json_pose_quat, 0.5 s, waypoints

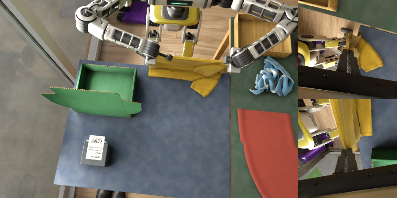R 301 -109 175, -37 0 -93, 93 -2 -37, 3. L 313 270 175, -38 1 -93, 93 -1 -38, 4. Base. Camera 855 -78 1220, -29 -3 -96, -8 100 0
{"right": {"position": [0.301, -0.109, 0.175], "rotation": [0.134, -0.702, -0.686, 0.135], "gripper": 0.003}, "left": {"position": [0.313, 0.270, 0.175], "rotation": [0.137, -0.699, -0.689, 0.135], "gripper": 0.004}, "base": [0.000, 0.000, 0.000]}

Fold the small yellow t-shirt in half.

{"right": {"position": [0.319, -0.111, 0.170], "rotation": [0.140, -0.701, -0.685, 0.138], "gripper": 0.000}, "left": {"position": [0.329, 0.271, 0.171], "rotation": [0.139, -0.699, -0.689, 0.136], "gripper": 0.006}}
